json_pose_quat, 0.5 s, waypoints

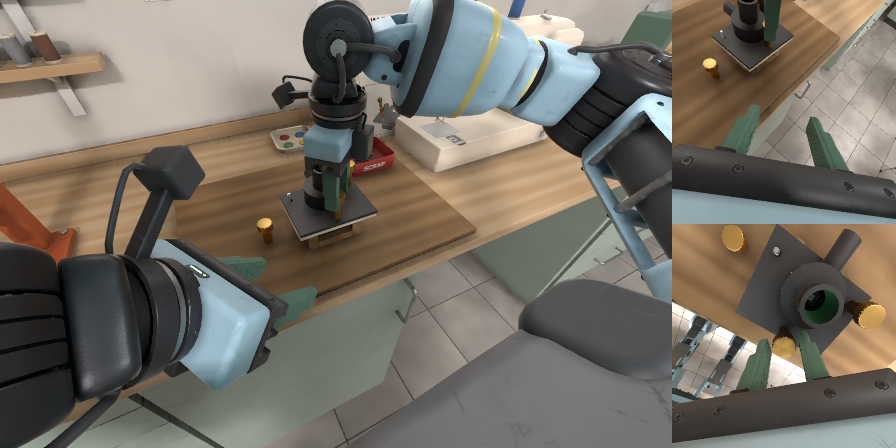R 494 -207 1027, 0 1 -100, 67 -74 0, 33. L 361 -67 1062, 36 -64 -68, -88 -48 -1, 56. Base. Head -29 45. Camera 188 -39 1308, 63 -34 -70, -48 -88 0
{"right": {"position": [0.494, -0.207, 1.027], "rotation": [0.002, -0.934, -0.358, -0.001], "gripper": 0.033}, "left": {"position": [0.361, -0.067, 1.062], "rotation": [0.200, 0.788, -0.469, 0.345], "gripper": 0.056}, "base": [0.000, 0.000, 0.000], "head": [-0.498, 0.779]}

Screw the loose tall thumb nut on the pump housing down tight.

{"right": {"position": [0.494, -0.207, 1.028], "rotation": [-0.001, -0.634, -0.773, -0.002]}, "left": {"position": [0.361, -0.067, 1.061], "rotation": [0.204, 0.785, -0.468, 0.351]}}
